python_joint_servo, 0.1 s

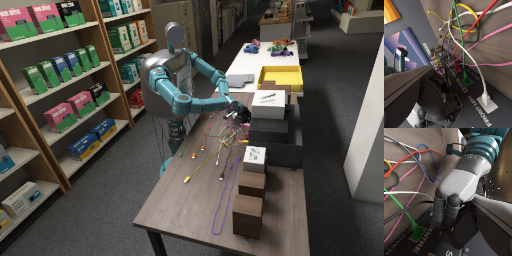R joints 80 44 -90 88 88 -29 -70, 610 -160 104, 64 -1 -77, -5 100 -5, 6, tips 19 32 107, 19 61 108, 7 45 63. L joints 64 -1 -86 71 -13 -31 -2, 593 -165 110, 94 -6 -34, 6 100 0, 0, tips 19 -35 106, 19 -52 108, 7 -43 69. Torso joints 303. Base. Camera 743 -1378 830, -34 78 -52, 94 33 -12
right.servo_j([1.403, 0.776, -1.564, 1.532, 1.544, -0.508, -1.218])
right.gripper.move(0.006)
right.move_thumb(0.019, 0.032, 0.107)
right.move_index(0.019, 0.061, 0.108)
right.move_middle(0.007, 0.045, 0.063)
left.servo_j([1.119, -0.019, -1.500, 1.237, -0.221, -0.543, -0.031])
left.gripper.move(0.000)
left.move_thumb(0.019, -0.035, 0.106)
left.move_index(0.019, -0.052, 0.108)
left.move_middle(0.007, -0.043, 0.069)
torso.move(0.303)
base.move(0.000, 0.000, 0.000)

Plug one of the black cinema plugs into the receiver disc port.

right.servo_j([1.400, 0.765, -1.557, 1.507, 1.568, -0.511, -1.250])
right.gripper.move(0.000)
right.move_thumb(0.019, 0.059, 0.088)
right.move_index(0.025, 0.034, 0.087)
left.servo_j([1.128, -0.028, -1.498, 1.193, -0.216, -0.513, -0.031])
left.move_thumb(0.019, -0.048, 0.099)
left.move_index(0.022, -0.040, 0.100)
